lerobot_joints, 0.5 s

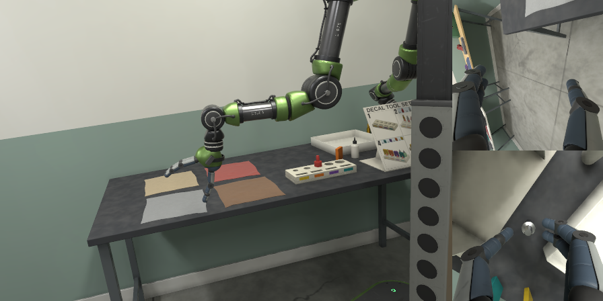R joints 36 15 60 -27 -107 -64, 358 -459 882, -10 24 -97, 93 37 0, 47, tips 0 -33 145, 12 31 146, -12 31 147. L joints 62 8 83 0 -85 0, 337 695 971, 34 62 -70, -33 -62 -71, 126, tips 0 75 145, 12 -74 147, -12 -74 147. Torso joints 838. Base. Camera -613 1109 1331, 83 -50 -25, -54 -83 -12
{"right_j1.pos": 36.1, "right_j2.pos": 14.5, "right_j3.pos": 59.8, "right_j4.pos": -27.4, "right_j5.pos": -106.7, "right_j6.pos": -63.6, "right_grip.pos": 37, "right_thumb_x.pos": 0.0, "right_thumb_y.pos": -32.6, "right_thumb_z.pos": 145.3, "right_index_x.pos": 11.5, "right_index_y.pos": 31.4, "right_index_z.pos": 146.5, "right_middle_x.pos": -11.5, "right_middle_y.pos": 31.5, "right_middle_z.pos": 146.6, "left_j1.pos": 61.9, "left_j2.pos": 7.5, "left_j3.pos": 83.0, "left_j4.pos": 0.4, "left_j5.pos": -85.3, "left_j6.pos": -0.3, "left_grip.pos": 100, "left_thumb_x.pos": 0.0, "left_thumb_y.pos": 75.2, "left_thumb_z.pos": 145.4, "left_index_x.pos": 11.5, "left_index_y.pos": -74.1, "left_index_z.pos": 146.5, "left_middle_x.pos": -11.5, "left_middle_y.pos": -74.1, "left_middle_z.pos": 146.5, "t1.pos": 838.1, "forward.pos": 0.0, "left.pos": 0.0, "turn_left.pos": 0.0}

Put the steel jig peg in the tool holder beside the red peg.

{"right_j1.pos": 36.1, "right_j2.pos": 15.8, "right_j3.pos": 55.0, "right_j4.pos": -26.9, "right_j5.pos": -103.5, "right_j6.pos": -61.9, "right_grip.pos": 35, "right_thumb_x.pos": 0.0, "right_thumb_y.pos": -31.8, "right_thumb_z.pos": 145.5, "right_index_x.pos": 11.5, "right_index_y.pos": 29.8, "right_index_z.pos": 146.7, "right_middle_x.pos": -11.5, "right_middle_y.pos": 29.8, "right_middle_z.pos": 146.3, "left_j1.pos": 61.9, "left_j2.pos": 7.5, "left_j3.pos": 83.1, "left_j4.pos": 0.4, "left_j5.pos": -85.3, "left_j6.pos": -0.3, "left_grip.pos": 100, "left_thumb_x.pos": 0.0, "left_thumb_y.pos": 75.2, "left_thumb_z.pos": 145.4, "left_index_x.pos": 11.5, "left_index_y.pos": -74.1, "left_index_z.pos": 146.5, "left_middle_x.pos": -11.5, "left_middle_y.pos": -74.1, "left_middle_z.pos": 146.5, "t1.pos": 838.1, "forward.pos": 0.0, "left.pos": 0.1, "turn_left.pos": 0.0}
